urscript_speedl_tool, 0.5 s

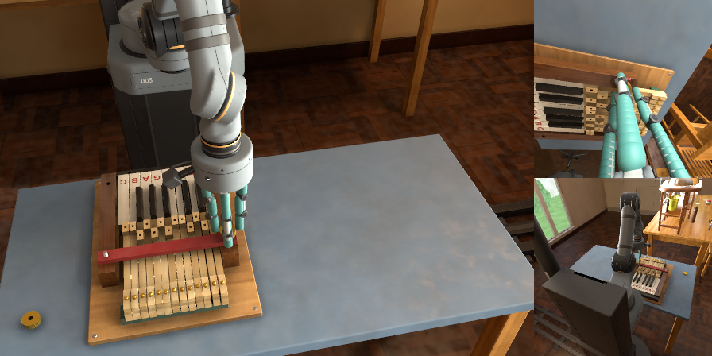R -76 756 687, 0 100 0, 91 0 -41, 37. Base. Camera 840, 0 67 74, 100 0 0

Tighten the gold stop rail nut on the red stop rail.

speedl(in_tool([0.000, 0.000, 0.000, 0.00, 0.00, 0.00]), a=5)
rq_move(219)
set_base([0.000, 0.000, 0.000])
